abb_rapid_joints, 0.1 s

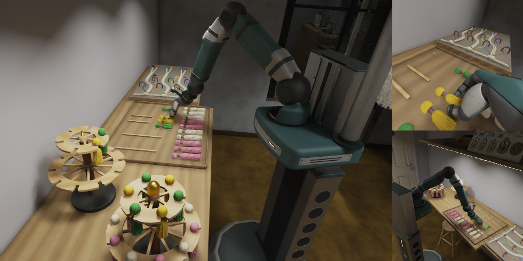R joints 54 48 111 -15 54, 424 -436 23, 50 15 -86, -9 -97 -22, 10, tips 15 28 124, 16 64 125, 7 43 67. Torso joints 708. Base. Camera 568 741 658, -20 -83 -51, -98 20 6
MoveAbsJ [53.8,48.4,111.1,-15.0,54.0], vmax, fine, tool0;
g_MoveTo 10.1;
Set_thumb [15.4,28.4,123.6];
Set_index [15.7,63.6,124.8];
Set_middle [6.8,43.4,67.4];
Set_torso [708.1];
Set_base [0.0,0.0,0.0];

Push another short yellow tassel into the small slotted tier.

MoveAbsJ [53.7,47.0,111.6,-14.1,54.1], vmax, fine, tool0;
g_MoveTo 0.0;
Set_thumb [15.4,36.9,121.7];
Set_index [16.3,55.5,122.8];
Set_middle [6.7,43.4,65.3];
